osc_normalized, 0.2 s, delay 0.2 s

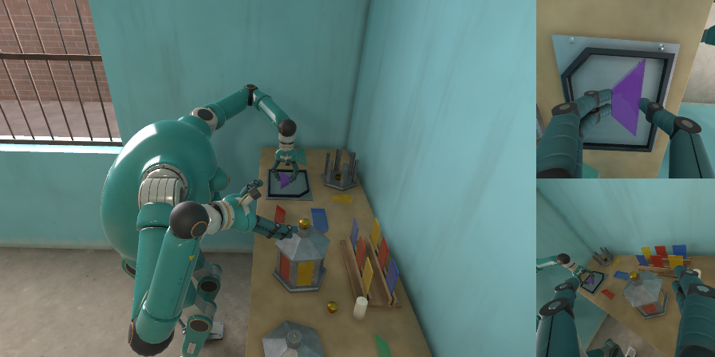R 344 -322 1157, 67 66 -34, 52 -75 -41, 126, tips 0 -75 146, 12 74 147, -12 74 147. L 401 264 878, 0 0 -100, -100 -1 0, 33, tips 0 25 145, 12 -25 146, -12 -25 146. Base. Camera 332 -951 1627, 0 85 -53, 100 1 2

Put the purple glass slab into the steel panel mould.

[0.000, 0.000, 0.000, 0.000, 0.000, 0.000, -1.00, 0.000, 0.000, 0.000, 0.000, 0.000, 0.000, 0.000, 0.000, 0.000, 0.001, -0.001, -0.006, 0.000, 0.000, 0.000, 0.71, 0.000, 0.000, 0.000, 0.000, 0.000, 0.000, 0.000, 0.000, 0.000, 0.000, 0.000, 0.000]
